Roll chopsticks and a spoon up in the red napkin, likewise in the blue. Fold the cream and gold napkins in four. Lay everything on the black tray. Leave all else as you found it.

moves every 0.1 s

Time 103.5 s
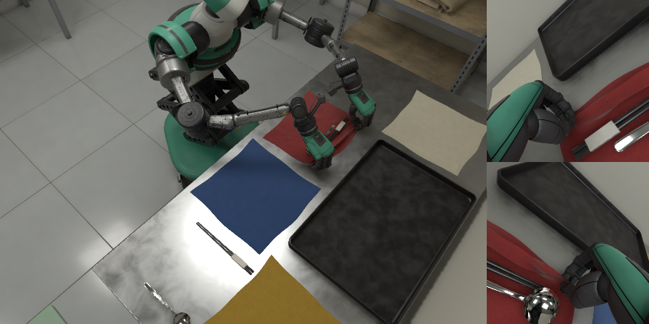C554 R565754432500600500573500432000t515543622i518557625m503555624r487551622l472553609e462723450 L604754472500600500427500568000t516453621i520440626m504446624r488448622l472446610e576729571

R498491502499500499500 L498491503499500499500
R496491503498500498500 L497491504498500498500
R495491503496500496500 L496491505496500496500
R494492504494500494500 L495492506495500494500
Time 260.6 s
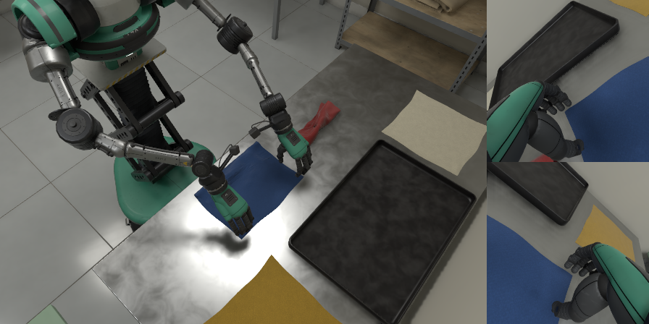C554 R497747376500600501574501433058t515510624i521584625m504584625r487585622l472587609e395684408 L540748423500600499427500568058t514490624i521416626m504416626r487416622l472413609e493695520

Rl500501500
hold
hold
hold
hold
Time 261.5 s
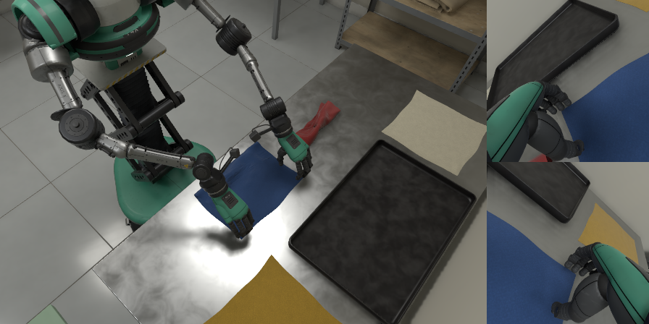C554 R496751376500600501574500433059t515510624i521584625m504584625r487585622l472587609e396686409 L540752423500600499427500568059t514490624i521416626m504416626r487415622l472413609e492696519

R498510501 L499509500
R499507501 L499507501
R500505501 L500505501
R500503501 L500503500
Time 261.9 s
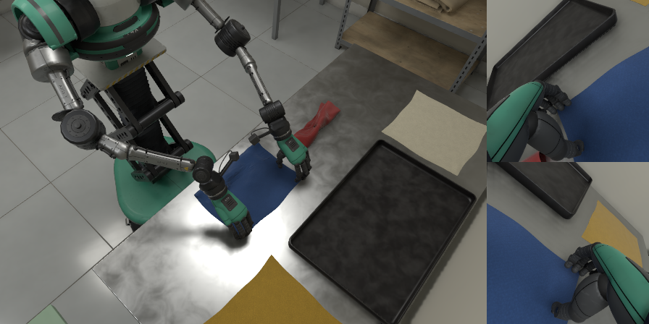C554 R496755377500600500574500433059t515510624i521584625m504584625r487585622l472587609e396687410 L540755423500600499427501568059t514490624i521416626m504416625r487415622l472413609e491697519

hold
Lt501501500
Rt501499500m501501500
hold
Lm500499500
Rm500501501
Rt500501500i500498500m500498501r500498500l500497500 Lt501498500i500502500m500502500r500502500l500502500
R499502501t500508500i500496500m500498500r500494500l500494500 L499502501t501492500i500503500r500506500l500506500
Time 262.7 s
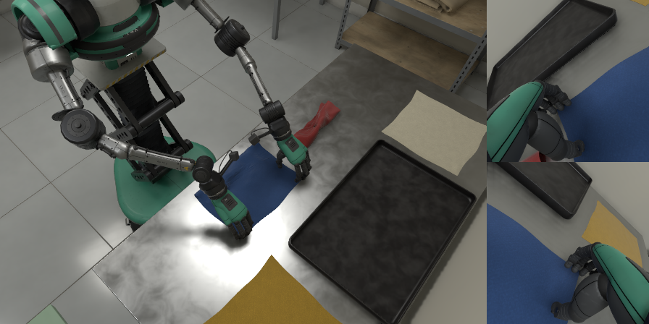C554 R496755377500600500574500433059t515510624i521584625m504584625r487585622l472586609e396687410 L540755423500600499427501568059t515491624i521416626m504416625r487416622l472414609e491697518

R498502501t501516499i500492500m500496500 L499502502t501484499i499508500m500504500
R497502501t502526496i500487499m500493499r500495500l500496500 L499502502t502474496i499513499m500507499r500505500l500504500
R498502501t502527494i500485498m500490499r500495500l500495500 L499502502t502473494i499515498m500510499r500505500l500504500
R498502502t501516496i500488498m500490499r500492500l500492500 L498501502t501484496i500511498m500510499r500508500l500508500e503499504
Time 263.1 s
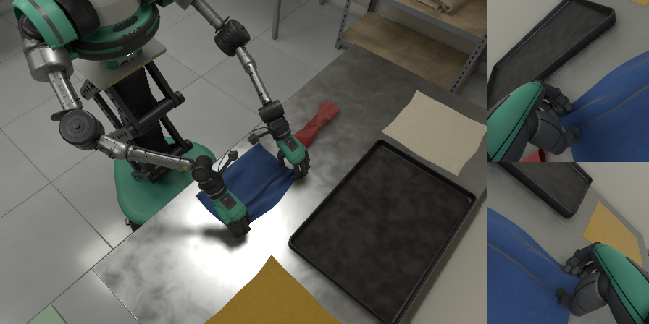C554 R495755377500600500574500433024t517535621i521571625m504576624r487577622l472579609e395687410 L539755423500600499427501568024t517466621i520430625m504424624r487423622l472421609e491697519

R497501502t500504499i500494499r500492500l500492500 L498501502t500496499m500507500r500508500l500508500
Rt499494502i500501500m500499500r500496500l500497500 L498500502t499506502i500499500m500502500r500504500l500504500
R498501501t499486504i500505501m500502501r500501500l500501500 L498500502t498514504i500495501m500498501r500499500l500499500
R498501502t498482504i500508502m500503502r500504500l500503500 L499500502t498517504i500492502m500496501r500496500l500496500
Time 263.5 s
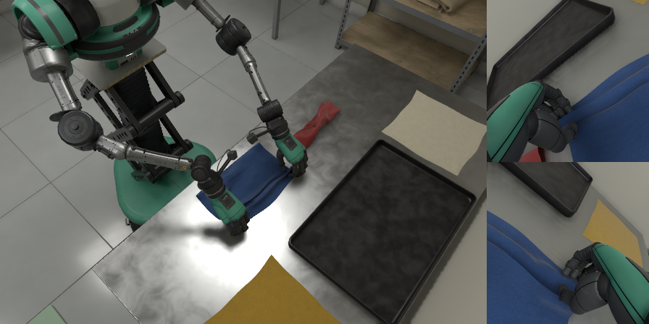C554 R495755378500600500574500432017t516537621i521566624m504571624r487571622l472573609e394688409 L538756424500600499427501568017t516464621i520434624m504430624r487430622l472428609e492697521

R498501502t499488503i500505502m500501502r500501500l500501500 L499500502t499511503i501496502m500499502r500499500l500499500
R498501502i500503501 L499501502t500506501
R498502502t500499501i500499501m500498501r500497500l501497500 L499502501t500500501i500502500r500503500l500503500
Rt500504500i500498500m500499500r500494500l501493500 L498502501t500495499i500503499m500501499r500506500l500506500
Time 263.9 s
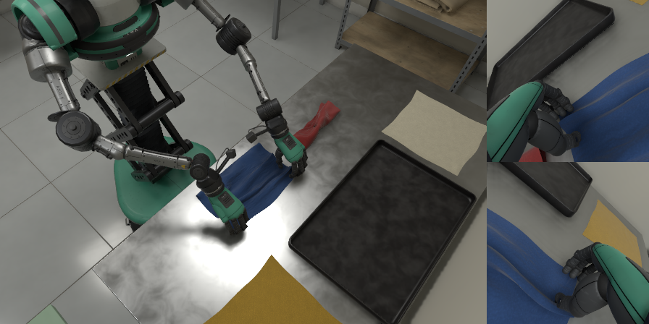C554 R494755379500600500574500433032t515524624i521571626m504571625r487572622l472574609e393688409 L538755425500600499427501568033t515477624i521429626m504428626r487428622l472426609e492698522

R498502501t501513497i500493498m500497499r500494500 L498502502t501486497i500507498m500503499
R497503502t502522494i500488497m500494498r500495500l500495500 L498502502t502478493i500511497m500506498r500504500l500504500
Rt502524492i500487497m500493498 L498501501t503476492i499513497m500507499
R498501501t502518493i500490497m500494499r500497500l500498500 L498500501t502483494i499510498m500506499r500502500l500502500
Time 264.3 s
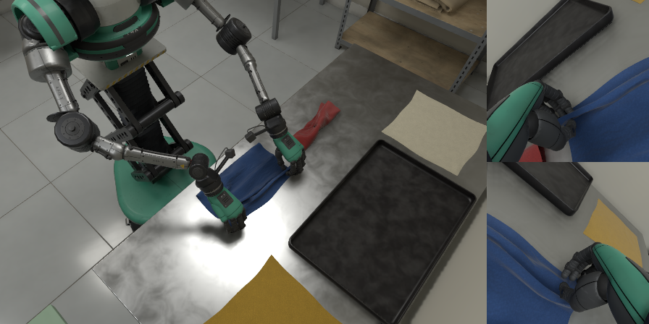C554 R493755379500600500574500433003t517544619i521560623m504565623r487565622l473567609e392688408 L537756425500600499427501568004t517456619i521440623m504434623r487434622l472432609e492698523

R498500502t501511496i499492498m500495500r500496500l500497500 L499500502i500507498m500504499r500503500l501503500
R498500502i499492498m500496500l500496500 L499500502t501491497i500509498m500504499r500505500l501505500
R498500501t501509497i499491498m500496500r500496500l500496500 L498500502m500504499
R498500501t501510496i500490497m500496499r500496500l500496500 L498500502t500490496i499510497m500504500r500503500l500503500
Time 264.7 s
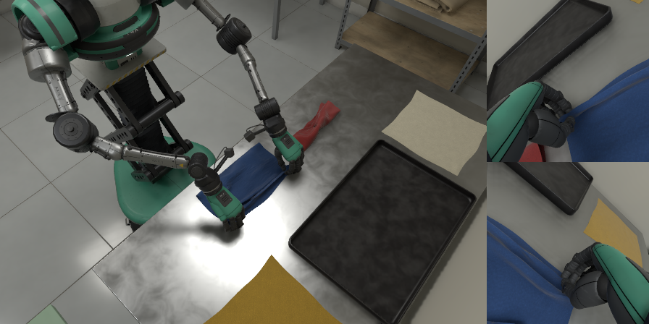C554 R492755380500600500574500432000t516548619i520559624m504559623r487561622l472563609e391688408 L536756426500600499427501568000t517453619i521440624m504438623r487439622l473437609e493699524

R498501502i500489496l500497500 Lt501489495i499511496m500505499r500503500l500503500
R498501502t501512495i500488496m500497499r500497500l500497500 L499500502t501488495m500505499
R498501501 L498500502i500512496m500505499l500502500
R498501501i499487496m500497500r500498500l500498500 L498501502r500501500
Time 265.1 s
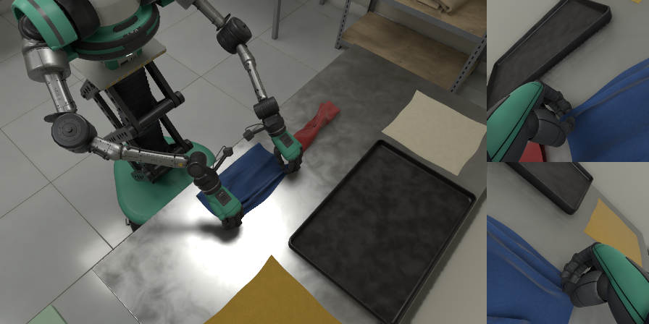C554 R492755381500600500574500433000t517549619i521559624m504557623r487557622l472559609e390688408 L536755427500600499427501568000t517453619i520440624m504439624r487442622l473440609e493699525

R498501502t501512494 L498501501t501487494m500505498r500502500l500501500
R498501502t501513494i499486495m500496499r500498500l500498500 L498501501i499514495m500506498l500501500
R498502501i499486495 L499501502l500501500
Ri499485495m500496499 Ll500501500
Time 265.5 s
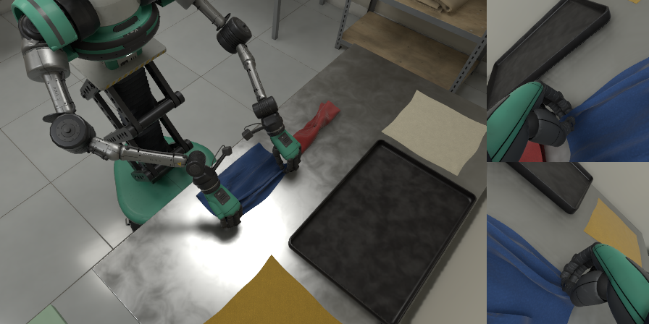C554 R491755381500600500574500433000t517549620i521559625m504556623r487555622l472557609e389689407 L535755427500600499427501568000t517453620i520440625m504440624r487443622l472441609e493699526

Rt501514493r500499500l500499500 Lt501486494l500501500
Rr500499500l500499500 L500501500r500501500
Rt502515492i499485494m500496498r500498500l500498500 Li500515495l500501500
Rt502515493i499485494 Lt501486493m501506498
hold
Rm501495498 Lt501485493
Ri498484494 Lr500501500l500501500
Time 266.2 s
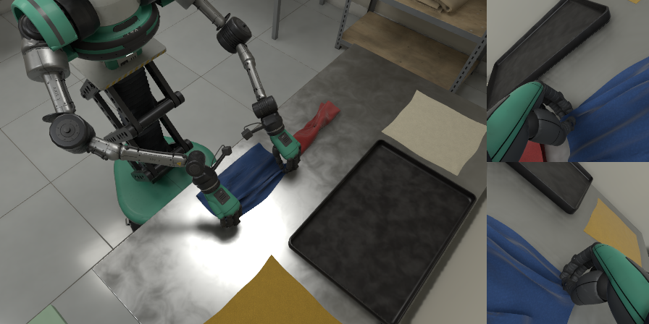C554 R491755381500600500574500433000t516550620i522558625m504556624r487553622l472554609e389689407 L535755428500600499427501568000t518453620i521440625m504440625r487444622l472443609e493700526

R500502500 Lm500507497
Rr500499500 Li499516494
Rt503515493m500494498l500499500
hold
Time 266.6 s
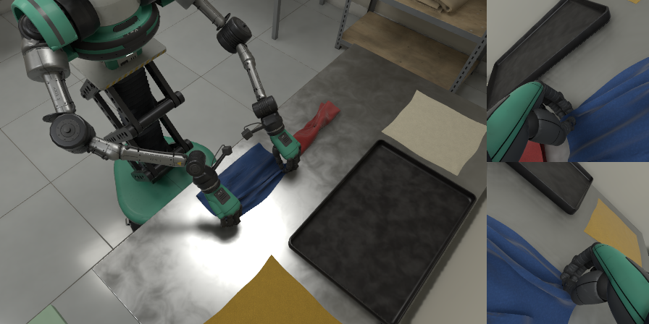C554 R491755382500600500574500433000t515550620i520557626m504556624r487552622l472554609e389689407 L535755428500600499427501568000t517453620i521440625m504440625r487445622l472443609e493700526

Rt503515492
Rt503516492i500483494r500499500
Rm501494497
R499500500l501499500 L501499500
R499497500i498484493m501493497 L500495500
R500493500t502517491 L500492500t501484492
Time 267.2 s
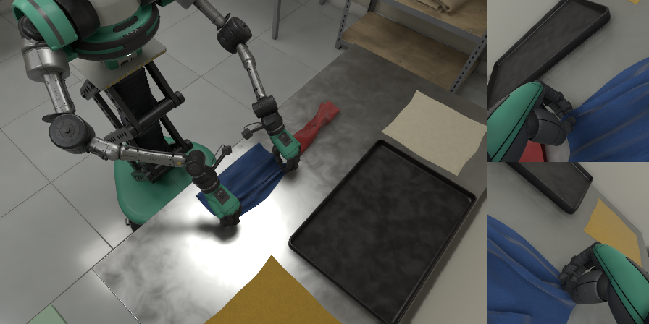C554 R491754381500600500574500432000t516549621i522556626m504555625r487551622l473553609e389688407 L535755427500600499427500568000t518453620i521440625m504441625r487445622l472443609e493699526

R500490500 L500490501
R500489500r500499500e499493496 L500489501
R500489500 L500489501
R500490500 L500490501
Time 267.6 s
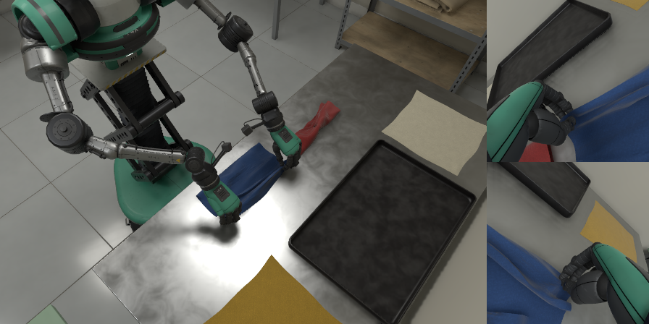C554 R491750381500600500574500432000t516549621i522556626m504555625r487550622l473553609e388686406 L535750428500600499427501568000t518453620i521440625m504441625r487445622l472443609e494699527

R500490500 L499491500
R500492499 L499493500
R500496500
hold
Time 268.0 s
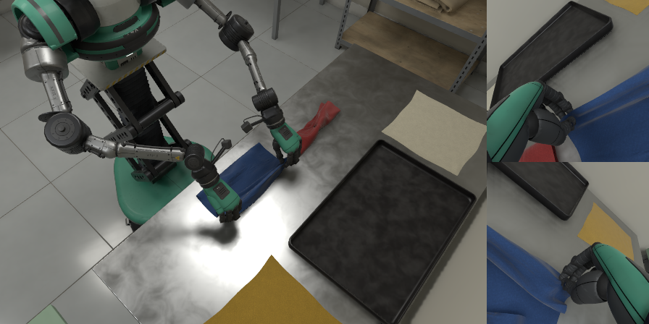C554 R491747381500600501574500432000t516549621i522556626m504555625r487550622l473553609e388685405 L534748428500600499427501568000t518453620i521440625m504441625r487445622l472443609e494698527

hold
hold
R497491502499500499500 L497493504499500499500
R494483505498500498500 L493488507498500498500
R491480507498500498500 L491486509498500498500
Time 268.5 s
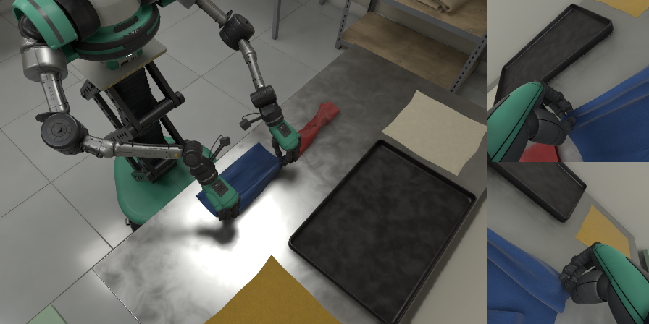C554 R490743382502600499574498432000t516549621i522556626m504555625r487550622l473553609e385685404 L533745429501600498427503568000t518453620i521440625m504441625r487445622l472443609e495699530

R490482508498500498500 L490487510498500498500
R491485509498500498500 L490490510498500498500
R490488509498500498500 L490493510498500498500
R488491510498500498500 L490495510498500498500
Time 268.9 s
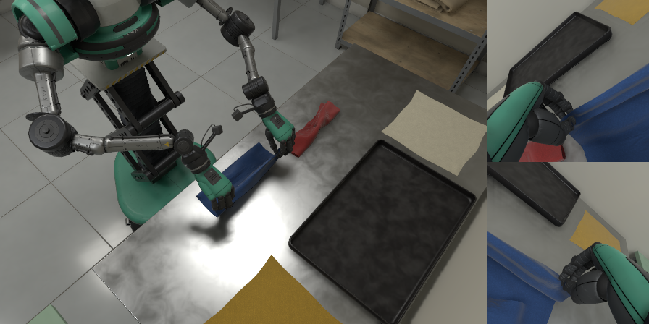C554 R486737386505600496574493433000t516549621i522556626m504555625r487550622l473553609e379684402 L529741433505600495427507568000t518453620i521440625m504441625r487445622l472443609e496700537

R487493513498500497500 L489496511498500497500e502501516
R485494514497500497500 L488496512498500497500
R484494514497500498500e483497497 L488496512497500497500
R483496515497500498500e483497497 L488498512497499498500
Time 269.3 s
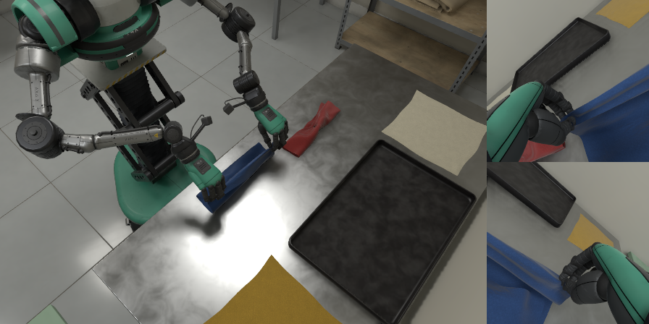C554 R480734392509599492573488433000t516549621i522556626m504555625r487550622l473553609e372684400 L524739437510599491428513568000t518453620i521440625m504441625r487445622l472443609e496701544

R483497515498500497500 L488499512498499498500
R483502515498500498500 L488502512498500497500
R484505514498500498500 L488503512498500497500
R484510515498500498500 L488507512498500498500
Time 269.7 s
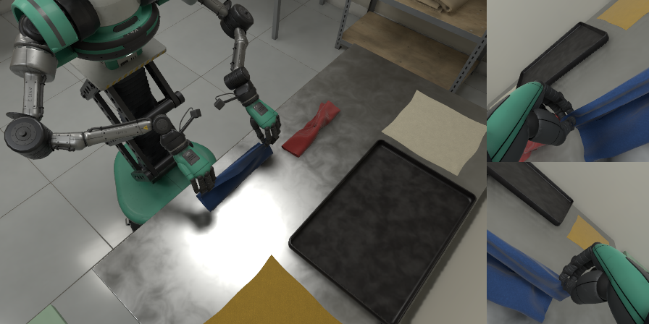C554 R473734398513598488572482433000t516549621i522556626m504555625r487550622l473553609e365684400 L518740442514598487428519567000t518453620i521440625m504441625r487445622l472443609e495703551

R485511514498500498500 L489509511498500498500
R490508508 L493506507
hold
R500500499500500500500
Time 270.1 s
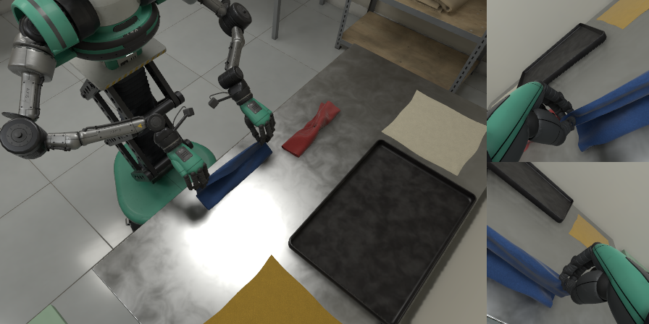C554 R469737402515598486572479434000t516549621i522556626m504555625r487550622l473553609e361686401 L515742445515598485428521567000t518453620i521440625m504441625r487445622l472443609e493704554

hold
hold
hold
hold
L501500500
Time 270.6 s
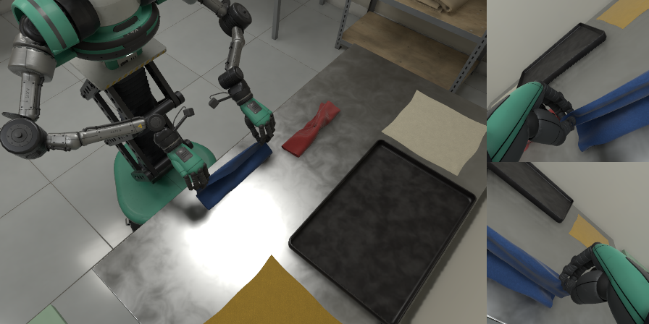C554 R469737402515598486572479434000t516549621i522556626m504555625r487550622l473553609e361686401 L515742445515598485428521567000t518453620i521440625m504441625r487445622l472443609e493704554

hold
hold
R496503503 L498502503
R489509509 L493505507
R486513512 L490507510
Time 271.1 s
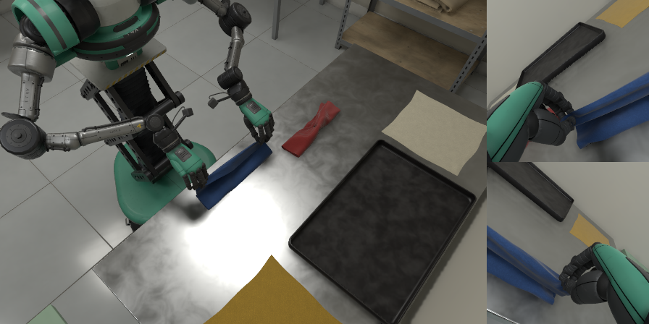C554 R467739403515598486572479434000t516549621i522556626m504555625r487550622l473553609e359687401 L514743446515598485428521567000t518453620i521440625m504441625r487445622l472443609e493704556

R487514512 L490508510
R488514511 L492508509
R490513509e495501501 L493508508
R492512507500500501500 L494508507
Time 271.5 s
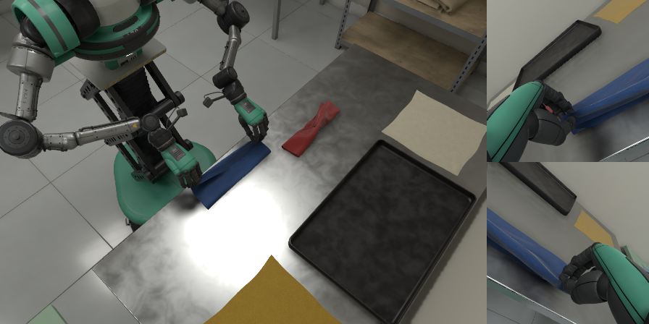C554 R462745408516598486572479434000t516549621i522556626m504555625r487550622l473553609e356688403 L510747450515598485429521567000t518453620i521440625m504441625r487445622l472443609e491705560

R493512506501500501500 L495508506501500501500
R493512505502500502500 L495508505502500502500
R495511503 L496508504
R497508502501500502500 L498506503501500501500
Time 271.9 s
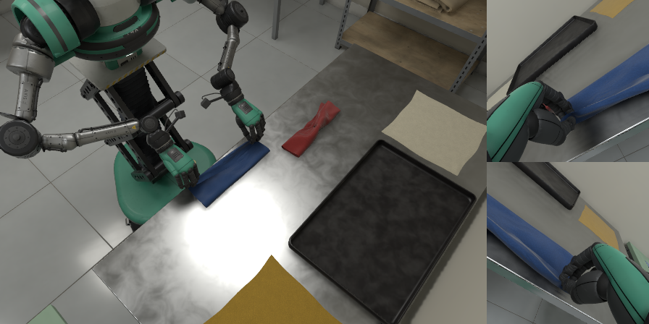C554 R459750410514598488572482434000t516549621i522556626m504555625r487550622l473553609e355689403 L507750453514598487428519567000t518453620i521440625m504441625r487445622l472443609e490706561

R498504501
hold
L500500500
hold
R499501500 L500501501
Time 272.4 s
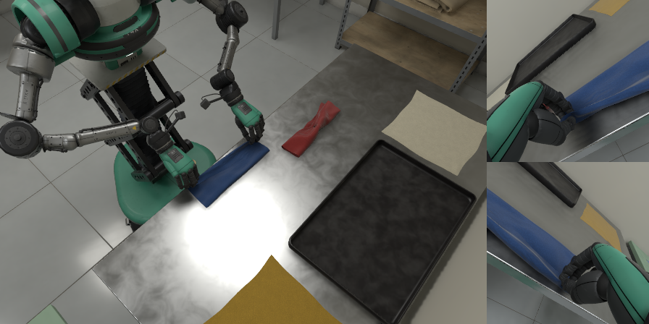C554 R459751411513599488573483434000t516549621i522556626m504555625r487550622l473553609e355690403 L507751453513598487428518567000t518453620i521440625m504441625r487445622l472443609e490706561

R498502501 L498503503
R497504502 L497504504e501498503
R496504503 L496504505
R496503503 L496503505
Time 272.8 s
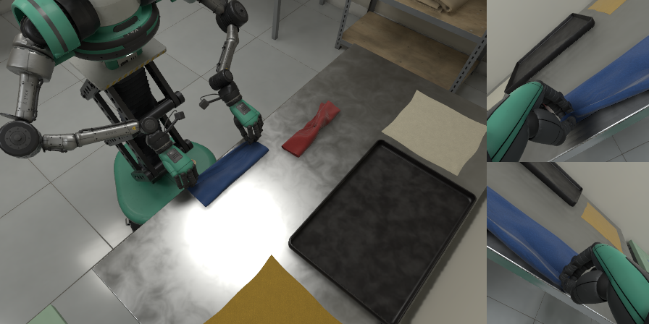C554 R458752412513599489573483433000t516549621i522556626m504555625r487550622l473553609e355690404 L505753454513598487428518567000t518453620i521440625m504441625r487445622l472443609e490706563

R496502503 L496503505
R495502503t502514493i498486494m500494497r500501500 L496502505t500486494i499515495m500506498
R495502504t501504499i499491497m500497499r500503500l499502500 L495502505t500488495i499514495m500505498
R495501505t500489502i499501499m500503500r500508500l500506500 L495501506t500490496i499513496
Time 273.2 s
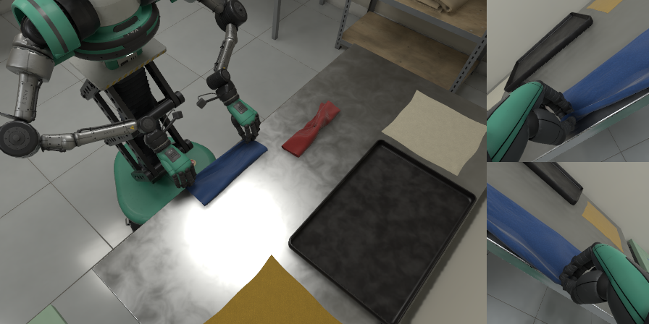C554 R456753413513599488573483433000t516549621i521556626m504555625r487550622l473553609e354690404 L503754456513598487428518567000t518454621i521440626m504441625r487445622l472443609e489706564

R494501505t499487503m500502500r500506500l500506500 L495501506t499499500i499508498m500503499r500498500l500498500
R494501505t499483503i499505500m500506501r500508500l500507500 L494501506500499501500t498511503i500500499m500498500r500493500l500493500
R494501506t500491502m500503501r500504500l500505500 L493501506t498512503m500499500r500495500l500496500
R494501506t500493500i500506500m500506500r500506500l500507500 L493500506500500500500t498516503i500494500m500494501r500493500l500493500
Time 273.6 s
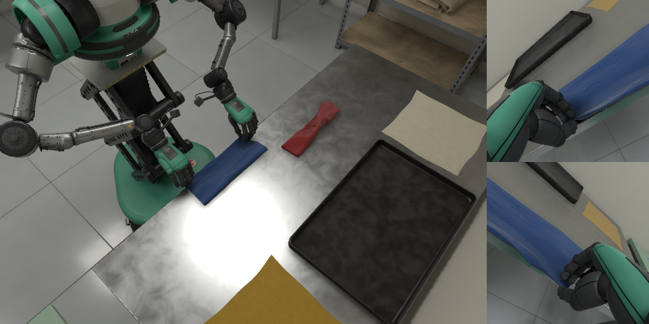C554 R453754416513599488573483433012t515533624i521560625m504560626r487560622l472561609e352691405 L500754459513598487428518567006t516462623i521441625m504440625r487440622l472438609e488706567

R494501505t500498500i500503500m500502500r500503500l500504500 L493500506t499507501i500496501m500498501r500497500l500497500
R495501505t500496500i500504500m500505500r500505500l500505500 L493501506t500506500i500495500m500495500r500495500l500494500
R495501506t500498500m500502500r500502500l500502500 L493501506t500501500i500498500m500498500r500498500l500498500
R495500505t500495500i500505500m500505500r500506500l500505500 L494500506t500504500i500496500m500495500r500495500l500495500
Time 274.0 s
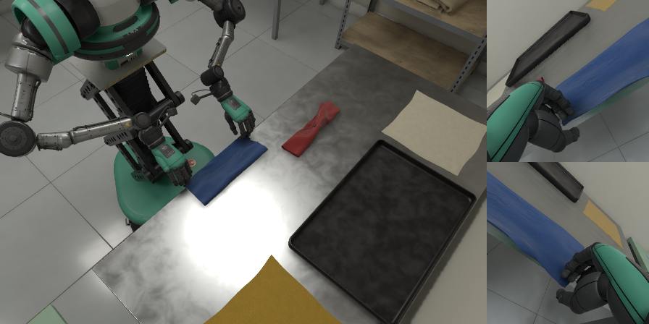C554 R451754418513599488573483433020t515529624i521564625m504565625r487565622l472567609e350691405 L497755462513598487428518567021t515471624i521436625m504435625r487435622l472433609e487706569

R496500504t500497500i500503500m500503500r500503500l500502500 L494500506t500502500m500498500r500497500l500498500
R496500503t500495500i500505500m500505500r500505500l500505500 L494500505t500505500i500495500m500495500r500495500l500495500
R497499503t500499500i500501500m500501500r500501500l500501500 L495499505t500502500i500498500m500498500r500499500l500499500
R498498502t500495500i500504500m500505500r500505500l500505500 L495498505t500505500i500496500m500496500r500496500l500495500
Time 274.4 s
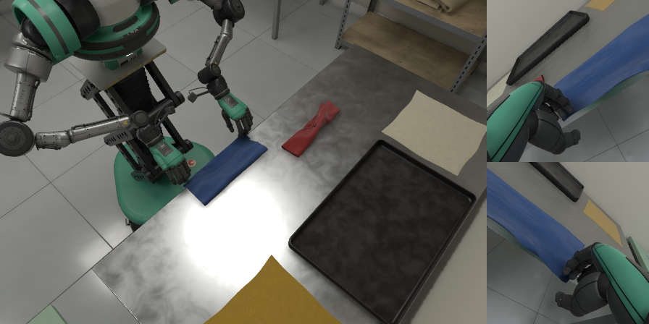C554 R449754419513599488573483433029t515525624i521569625m504569625r487570622l472571609e349691405 L495755464513598488428518567029t515475625i521431625m504431625r487430622l472429609e487706571

R498498502i500504500l500504500 L495498505t500504500i500496500m500496500r500496500l500495500
Rt500496500 L496498503t500504500
hold
R500499500
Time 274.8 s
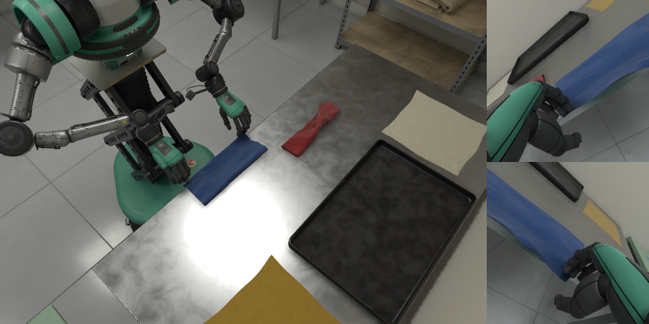C554 R449753420513599488573483433037t515521624i521573625m504573625r487574622l472575609e349691405 L493754465513598487428518567037t515479624i521427625m504427625r487427622l472424609e486706572

hold
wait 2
R500492499t500498500i500502500m500502500r500502500l500503500 L501493500501500501500t500502500i500498500m500498500r500498500l501498500
R501485498501500501500 L502485499
R503483496502500502500t500496500i500504500m500504500r500504500l500504500e503491494 L503483497501500501500t500504500i500496500m500496500r500496500l500497500e508494495
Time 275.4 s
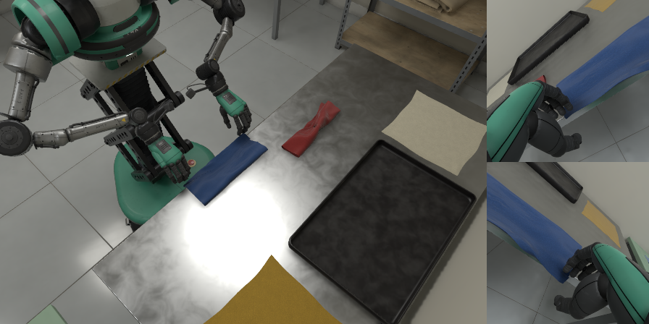C554 R449750420512599489573484433040t515519624i521575625m504574625r487575622l472577609e349690405 L494751465512599488428517567040t515481624i521426625m504425625r487425622l473423609e487705572

R504486495502500502500t500498500i500502500m500502500r500502500l500502500e504491494 L504485496502500502500t500502500i500498500m500498500r500498500
R504489494t500496500i500504500m500504500r500504500l500504500 L506489495502500502500t500504500i500496500m500496500r500496500l500496500
R505492493502500502500i500502500m500502500r500502500l500502500 L506492494502500502500t500502500i500498500m500498500r500498500l500498500
R506495491502500502500t500495500i500504500m500504500r500504500l500504500 L507496493502501502500t501505500i500496500m500496500r500495500l500496500
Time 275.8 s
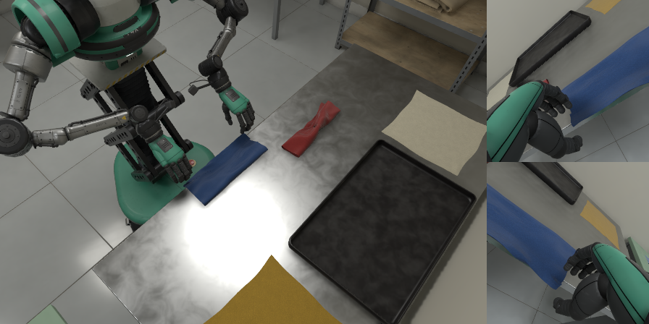C554 R451746417509599492573488433048t514516624i521578625m504579625r487579622l472581609e350687403 L496746463509599491427513567048t514484624i521422625m503421626r487421622l472419609e490704568

R508498490502500502500t501498500i500502500m500502500r500502500l500502500 L509498492502500502500t501502500i500498500m501498500r500498500l500498500
R510500489502500502500t501495500i500505500m500505500r500505500l500505500 L511500490502500502500t500505500i500495500m501495500r500495500l500495500
R513500488502500502500t500498500i500502500m500502500r500502500l500502500 L513500488502500502500t500502500i500498500m500498500r500498500l500498500
R515499486502500502500t500495500i500505500m500505500r500505500l501502500 L515500485502500502500t500505500i500495500m500495500r500495500l501498500
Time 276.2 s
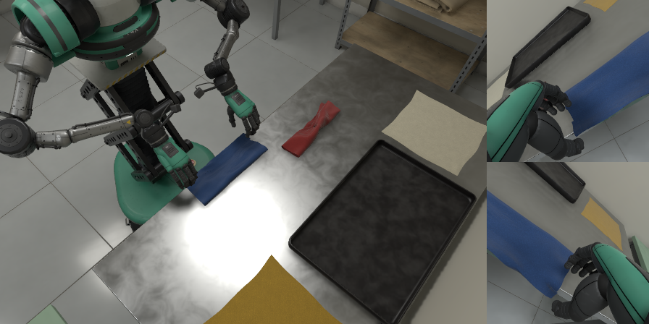C554 R455745412506600495573492433056t515511624i521583625m504583625r487583622l472586609e354686402 L501746459506600494427508568056t515489625i521417625m504417626r487417622l472414609e491704564

R517499485502500502500t500498500i500502500m500502500r500502500l501501500 L517500484502500502500t500502500i500498500m500498500r500498500l500499500
R519499483502500502500t500495500i500505500m500505500r500505500l501504500 L518499483502500502500t500506500i500495500m500495500r500495500l500496499
R521500482502500502500t500498500i500502500m500502500r500502500l500503500 L520499481502500502500t500503500i500498500m500498500r500498500l500497500
R522500481502500503500t500494500i500505500m500505500r501505500l500503499 L522499479502500503500t500506500i500495500m500495500r500495500l500496499
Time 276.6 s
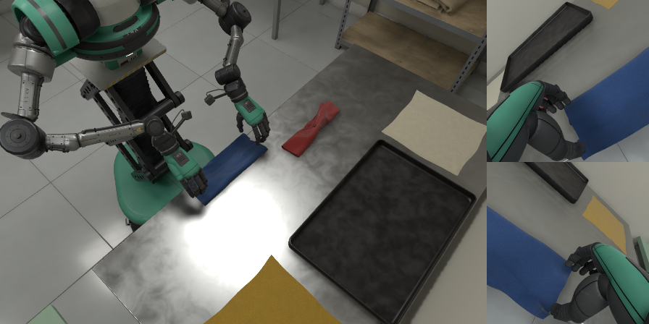C554 R463745405503600498574497433065t515507624i521587625m504587625r487587622l473590609e361687401 L508746452503600498427503568065t515493625i521413625m504413626r487412622l472411609e493704555

R521499481502500502500t500496500l500503499e521497498 L521499480502500503500l500496499
R513499488r500503500 L513499488t500503500
R505499496 L504500496
R500499500500500500500
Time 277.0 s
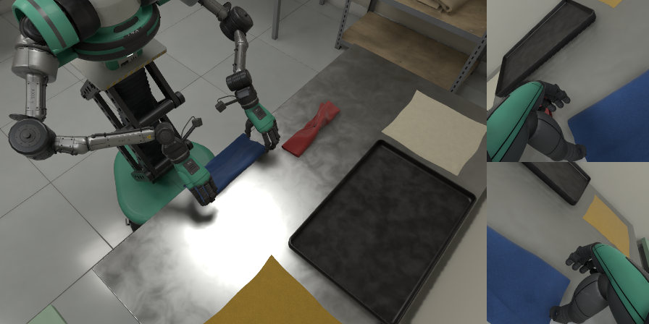C554 R469745400500600500574500433072t515503624i521590625m504590625r487591622l473592608e366686401 L515746446500600500427500568072t515497625i521410625m504409626r487409622l472407608e494704549

hold
hold
R500506501 L501506499
R501512501 L501512498
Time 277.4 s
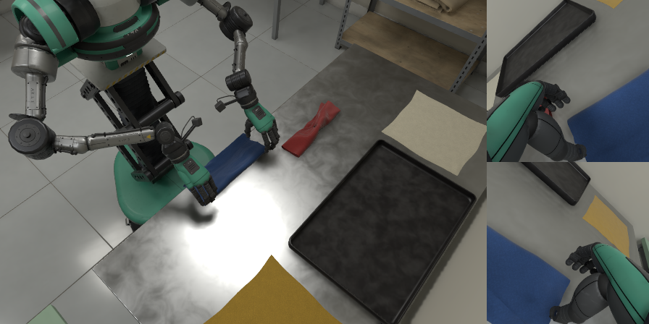C554 R469746400500600500574500433072t515503624i521590625m504590625r487591622l473593608e366686401 L514747446500600499427500568073t515497625i521410625m504409626r487409622l472407608e494704549

R501514502 L500514498
R501513502 L500513499
R501512502 L500511499
R501511501 L500510498e500499499
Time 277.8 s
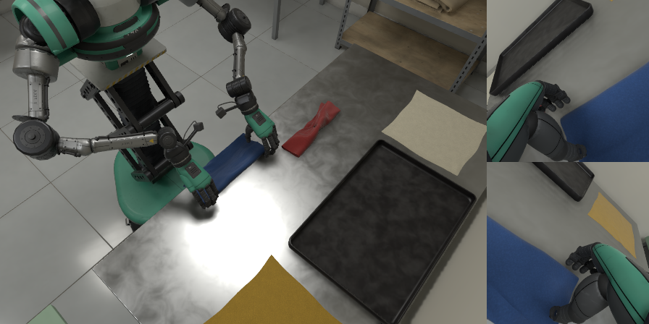C554 R470752401500600500574500433072t515503624i521590625m504590625r487591622l473593608e367689402 L515753446500600500427500568073t515497625i521410625m504409626r487409622l472407608e492706548

R500508500 L500507498e500499499
R500505500 L501505500
R500502501 L500502500
hold
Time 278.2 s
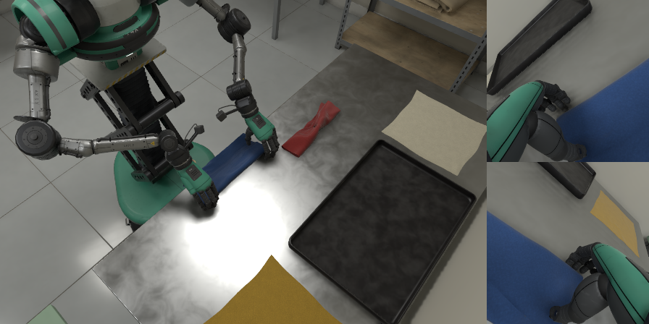C554 R470754401500600500574500433072t515503624i521590625m504590625r487591622l473593608e368690403 L515755445500600500427500568073t515497625i521410625m504409626r487409622l472407608e492705548

Rt500502500i500498500m500498500r500498500l500498501 Lt500498500i500502500m500502500r500502500l500502501
Rt500504500m500499500r500494500l500495501 Lm500501500r500506499l500506501
Rt500502500m500498500r500499500l500498501 Lt500493500i500504500m500502499
Rt500503500i500498500r500496500l500496500 Lt501500500i500501500m500501500r500501500l500501500
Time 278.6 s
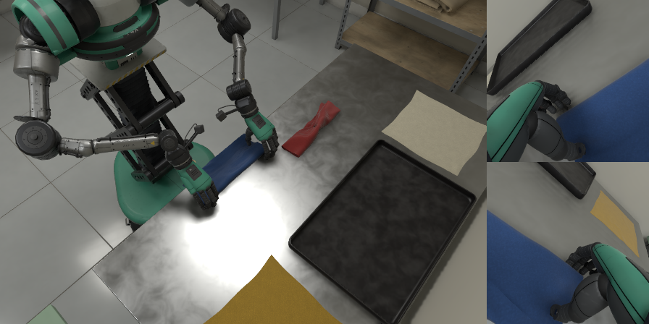C554 R470754401500600500574500433068t515506624i521589625m504589626r487588622l473589609e368690403 L515755445500600500427500568066t515493625i521413625m504411625r487414621l472413609e492705548

Ri500498500m500497500r500499500l500499500 Lt500496500i500503500m500502500r500503500l500503500
Rt500503500m500499500r500496500l500497500 Lt500499500i500502500m500502500r501500500l501500500
R500500500t500508500i500496500m500498500r500496500l500498500 Lt500497500m500501500r500504500l500503500
Rt500501500i500499500m500499500r500498500l500499500 Lt500493500i500504500m500502500r500504500l500503500
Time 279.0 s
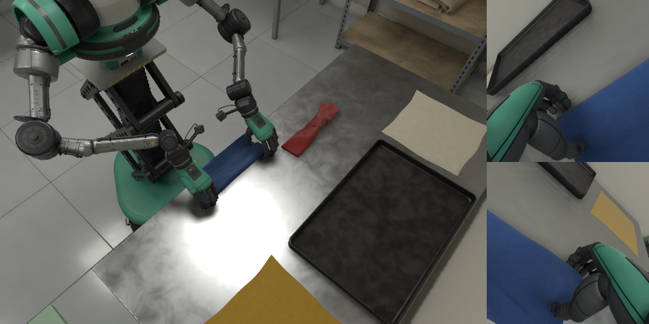C554 R470754401500600500574500433060t515511624i521585625m504587626r487583622l473585609e368690403 L515755445500600500427500568062t515491625i521415625m504413625r487416621l472415609e492705548

Rt500505500i500497500m500497500r500497500l500497500 Lt500500499i499500500r500498500l500499500
Rt500507500i500495500m500496500r500496500l500496500 Lt500502500i500499500l500496500
Lt500501500i500501500m500502500r500499500l500499500
Rt500508499i500495500m500496499r500496500l500497500 L499500500t500495500i500503500m500501500r500506500l500506500
